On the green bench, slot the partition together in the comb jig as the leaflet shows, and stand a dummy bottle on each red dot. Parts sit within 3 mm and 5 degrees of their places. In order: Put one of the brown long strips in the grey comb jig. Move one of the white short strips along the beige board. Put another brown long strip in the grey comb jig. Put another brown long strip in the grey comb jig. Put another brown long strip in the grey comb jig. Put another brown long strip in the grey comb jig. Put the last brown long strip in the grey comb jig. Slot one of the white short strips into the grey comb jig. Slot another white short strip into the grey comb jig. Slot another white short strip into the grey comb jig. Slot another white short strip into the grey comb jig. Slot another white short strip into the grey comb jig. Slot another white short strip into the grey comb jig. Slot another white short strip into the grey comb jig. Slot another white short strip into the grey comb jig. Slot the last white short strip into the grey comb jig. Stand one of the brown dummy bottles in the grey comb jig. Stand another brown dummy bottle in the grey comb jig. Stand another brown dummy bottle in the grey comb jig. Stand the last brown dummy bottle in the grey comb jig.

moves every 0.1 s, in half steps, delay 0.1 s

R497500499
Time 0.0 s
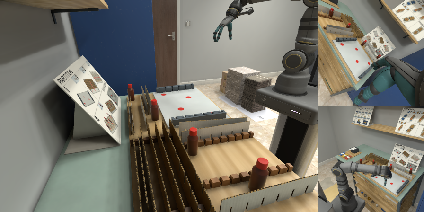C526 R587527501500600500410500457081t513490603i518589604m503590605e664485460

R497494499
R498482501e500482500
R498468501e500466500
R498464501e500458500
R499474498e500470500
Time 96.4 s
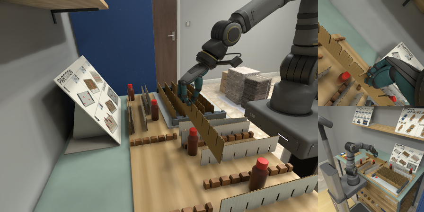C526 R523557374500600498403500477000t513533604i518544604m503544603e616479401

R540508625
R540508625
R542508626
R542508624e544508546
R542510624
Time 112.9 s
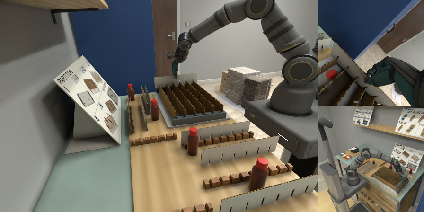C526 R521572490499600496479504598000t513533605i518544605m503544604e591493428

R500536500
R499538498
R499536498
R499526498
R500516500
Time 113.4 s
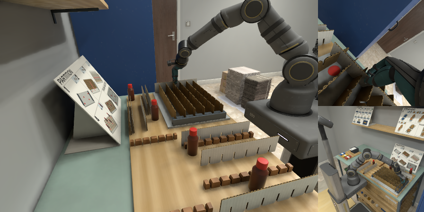C526 R521581490499600496478504598000t513533605i518544605m503544604e588495429

hold
hold
Rt499501499i499500499m501500500
Rt500501500m501500500
Rt501500500i500501500m500501500
R500500500t500499500
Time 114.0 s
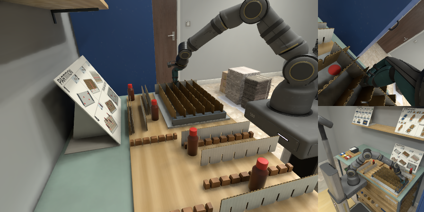C526 R521582490499600496479504598000t513532605i518545605m504545604e587496429

R500494500i501502501m499502500
R499482498t500498500i501502500m499503500
R500454491t500494499i500505500m500506500
R505430478t500495500
R513426447t500497499m501503501
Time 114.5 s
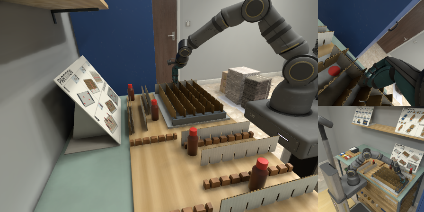C526 R521577489499600496479504598009t513528605i519549605m503550604e588495428

R519442415
R523468391501498497500
R527490381
R528504378i499501500
R527508376
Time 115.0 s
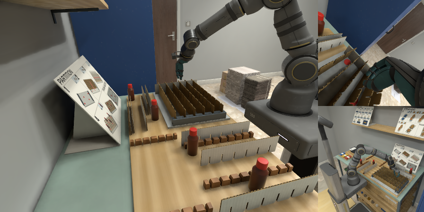C526 R526568469499600497478503597012t513526604i518551605m504552605e598485417

R527508376500498500500
R527510376
R527510376502498499500
R527510376
R527508376
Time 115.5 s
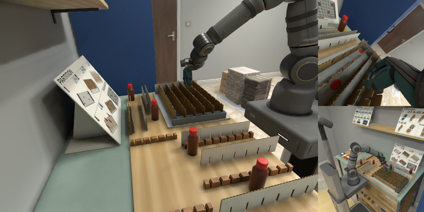C526 R532570441499600498477502597013t513527604i517552605m504552605e607481408

R529508375
R528508378501500497500
R528508378
R526508379
R527508376499498498500
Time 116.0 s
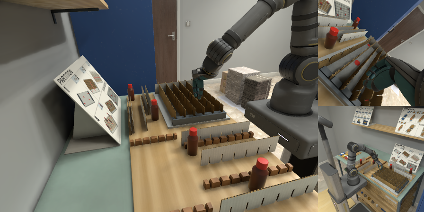C526 R538571413499600499476500597013t513527604i517552605m504552605e610480403

R528508378
R528508378e474508483
R527508381502498499500
R524510389
R518518416
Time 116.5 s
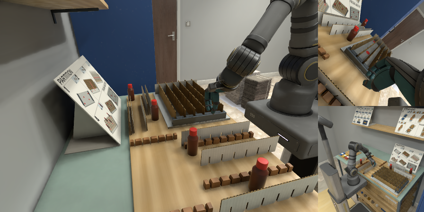C526 R545573385500600500475500597013t513527604i517552605m504552605e607481399

R511524448
R503520479
R501510493
hold
hold
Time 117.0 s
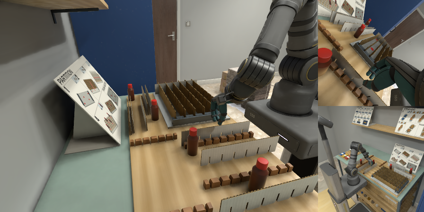C526 R547577376500600500475499597013t513527604i517552605m504552605e601484395

hold
hold
hold
R499500503
R498500505
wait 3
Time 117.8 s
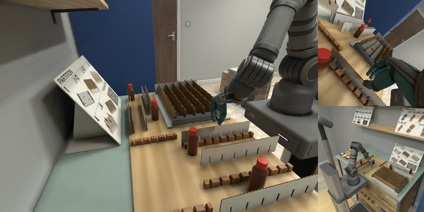C526 R547577376500600500475500597013t513527604i517552605m504552605e601483395

hold
R497508499
R496516497500502500500
R496526497
R497528499
R498528501
